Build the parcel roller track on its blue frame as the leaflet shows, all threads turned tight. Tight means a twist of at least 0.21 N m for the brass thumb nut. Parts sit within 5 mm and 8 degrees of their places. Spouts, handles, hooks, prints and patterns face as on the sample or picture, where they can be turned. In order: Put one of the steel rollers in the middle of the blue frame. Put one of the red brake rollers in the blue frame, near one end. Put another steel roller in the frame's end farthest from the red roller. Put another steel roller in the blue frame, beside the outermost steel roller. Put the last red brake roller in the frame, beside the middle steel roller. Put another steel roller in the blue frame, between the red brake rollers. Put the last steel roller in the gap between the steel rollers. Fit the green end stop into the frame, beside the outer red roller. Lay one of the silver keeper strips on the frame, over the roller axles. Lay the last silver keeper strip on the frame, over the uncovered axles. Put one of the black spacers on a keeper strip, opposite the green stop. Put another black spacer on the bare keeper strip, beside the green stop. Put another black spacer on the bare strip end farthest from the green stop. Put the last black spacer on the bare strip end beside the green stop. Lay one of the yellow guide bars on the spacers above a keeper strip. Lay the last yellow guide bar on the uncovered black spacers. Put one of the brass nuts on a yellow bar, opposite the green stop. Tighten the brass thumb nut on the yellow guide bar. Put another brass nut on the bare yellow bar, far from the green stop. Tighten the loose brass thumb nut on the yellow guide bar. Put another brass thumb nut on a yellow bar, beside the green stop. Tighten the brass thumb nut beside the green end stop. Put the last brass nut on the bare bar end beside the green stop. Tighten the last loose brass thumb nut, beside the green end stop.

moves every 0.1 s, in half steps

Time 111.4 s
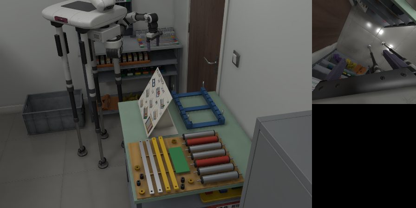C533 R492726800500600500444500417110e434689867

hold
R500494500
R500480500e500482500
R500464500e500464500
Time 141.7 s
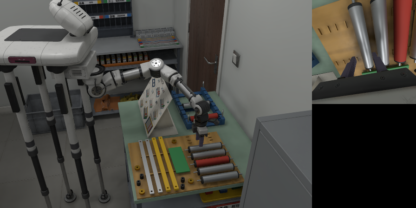C533 R555777578500600501517501402048e498691642

hold
hold
hold
R500510500
R500524500
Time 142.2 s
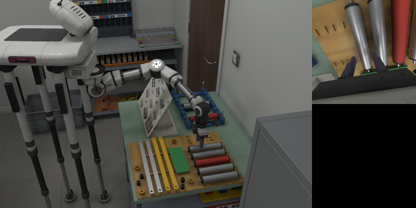C533 R556778577500600501517501402048e498691642

R500540500
R500546500
R500540500
R500526500
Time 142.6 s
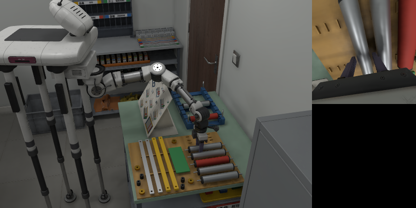C533 R556787577500600501517501401048e499696641

R500512500
hold
hold
R500500500500500500479
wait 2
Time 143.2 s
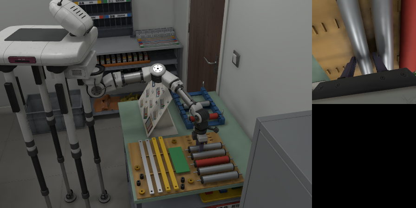C533 R556788577500600501517501401048e499697641

hold
hold
hold
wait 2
R500486500e498488500
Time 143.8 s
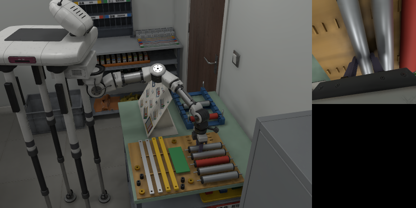C533 R556788577500600501517501402037e499697641

R500472500e495476503
R501446504e493464506
R500426510e489458515
R499416529e483452533
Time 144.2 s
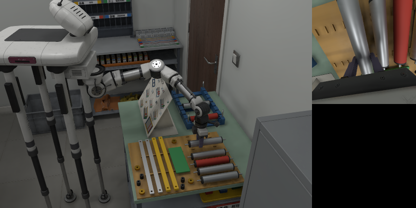C533 R556779578500600501517501402037e498691642

R496420552e476448547
R496434579500498500500e472456562
R496448596e465462570
R495464606e463470575
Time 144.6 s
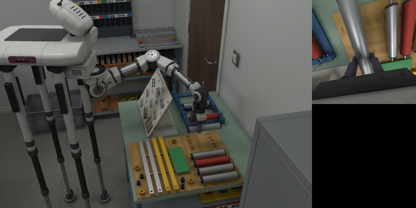C533 R555764595500600500518500402037e492682654

R493472609e462490579
R493478609e460504582
R494484611e459504576
R494488612e456496566
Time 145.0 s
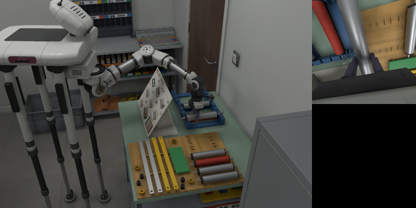C533 R554760618500600500518500402037e484681670

R492490613e455492560
R492490613e455492554
R494492612e456494550
R494496612e458502547
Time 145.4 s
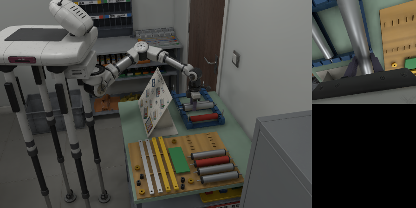C533 R552759641500600500518500402037e475680682

R494496612e459502543
R494498611e460506540
R494498611e463508536
R494500612e465510533
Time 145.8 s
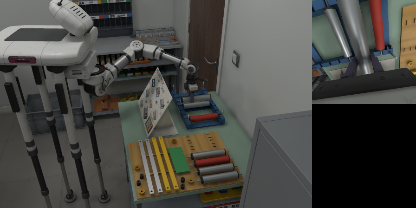C533 R551759665499600500518500402037e467682690

R492500613e470508528
R492502613e471510525
R494506612e477516522
R494510612e480522521
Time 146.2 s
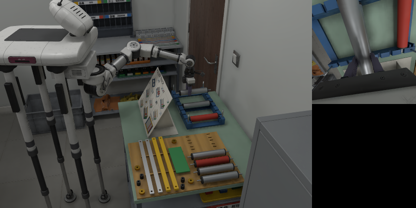C533 R550760685499600500518500402037e461684696

R494512611501498498500e486522518
R493516609e489526515
R495522608e498534511
R495536600e506540507
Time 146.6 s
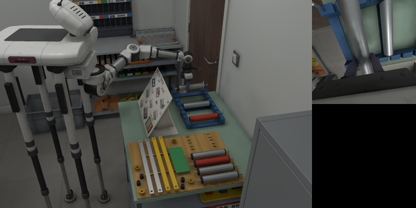C533 R549764711500600500519500402037e459690699

R494548588e509542504
R496546561502500500500
R498536535
R501520512
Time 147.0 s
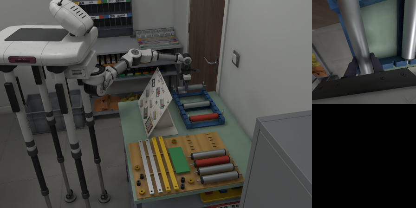C533 R548773722499600501519501402037e461698699

hold
hold
hold
hold
Re503482495
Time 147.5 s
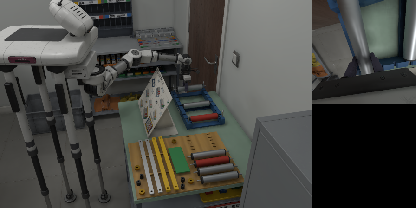C533 R548773722499600501519501402037e461699699

Re510468489
Re515460484
R500498500e514460482
Re516464482
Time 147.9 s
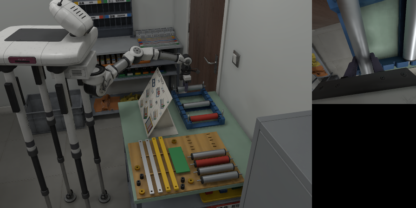C533 R548773722499600501519501402037e464692696

Re516466480
hold
Re506488492
hold
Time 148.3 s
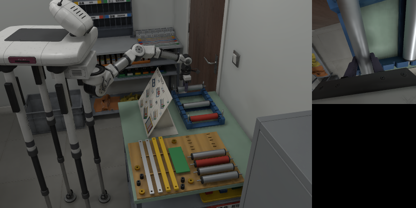C533 R548773722500600501519501402037e466688693

hold
hold
R500514500
R500530502e498528511
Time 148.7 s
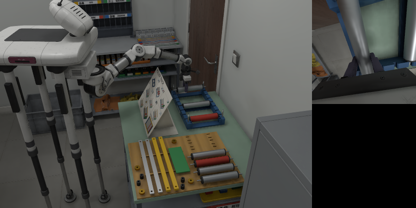C533 R548775722499600501519501402037e466688693

R500542502500502500500e497544515
R500544502e497544513
R500536500e500534508
R498522500e499522506
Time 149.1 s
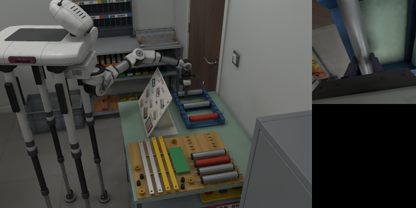C533 R548783722499600501518501402037e466696695

Re499512502
hold
hold
R500498500500500500500
R500500500500500500510
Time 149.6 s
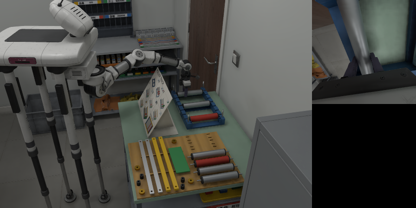C533 R548784722499600501518501402037e466698696

R500500500500500500506
hold
hold
hold
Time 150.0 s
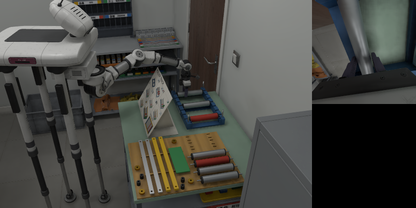C533 R548784722499600501518501402043e466698696

hold
hold
hold
R500488500e495500505
